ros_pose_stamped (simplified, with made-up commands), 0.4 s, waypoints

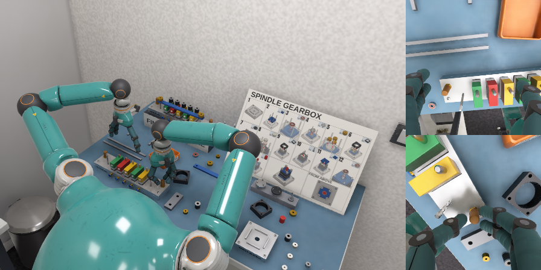R 367 112 60, 0 0 -100, 90 -43 0, 17, tips 0 -18 146, 12 17 147, -12 17 147. L 412 326 116, 0 0 -100, -14 -99 0, 126, tips 0 72 146, 12 -71 147, -12 -71 147. Base. Camera -378 -455 1014, 69 38 -62, 53 -85 7
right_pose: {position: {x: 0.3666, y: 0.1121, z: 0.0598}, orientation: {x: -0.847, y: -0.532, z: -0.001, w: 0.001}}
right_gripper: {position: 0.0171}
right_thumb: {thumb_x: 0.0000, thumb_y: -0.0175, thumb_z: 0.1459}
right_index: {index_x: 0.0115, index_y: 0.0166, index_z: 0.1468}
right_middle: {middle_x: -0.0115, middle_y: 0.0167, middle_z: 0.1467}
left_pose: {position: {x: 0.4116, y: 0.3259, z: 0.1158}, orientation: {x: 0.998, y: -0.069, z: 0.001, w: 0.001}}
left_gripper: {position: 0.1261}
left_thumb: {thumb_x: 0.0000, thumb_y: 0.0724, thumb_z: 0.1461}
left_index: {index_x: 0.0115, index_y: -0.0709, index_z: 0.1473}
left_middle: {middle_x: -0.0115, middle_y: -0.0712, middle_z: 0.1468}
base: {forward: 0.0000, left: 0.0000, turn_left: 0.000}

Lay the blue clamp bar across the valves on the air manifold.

right_pose: {position: {x: 0.3712, y: 0.0952, z: 0.1203}, orientation: {x: -0.847, y: -0.532, z: -0.002, w: 0.001}}
right_gripper: {position: 0.0160}
right_thumb: {thumb_x: 0.0000, thumb_y: -0.0169, thumb_z: 0.1458}
right_index: {index_x: 0.0115, index_y: 0.0162, index_z: 0.1468}
right_middle: {middle_x: -0.0115, middle_y: 0.0162, middle_z: 0.1465}
left_pose: {position: {x: 0.4247, y: 0.2956, z: 0.1113}, orientation: {x: 1.000, y: 0.007, z: 0.001, w: 0.001}}
left_gripper: {position: 0.0935}
left_thumb: {thumb_x: 0.0000, thumb_y: 0.0574, thumb_z: 0.1455}
left_index: {index_x: 0.0115, index_y: -0.0522, index_z: 0.1468}
left_middle: {middle_x: -0.0115, middle_y: -0.0505, middle_z: 0.1464}
base: {forward: 0.0000, left: -0.0001, turn_left: 0.000}
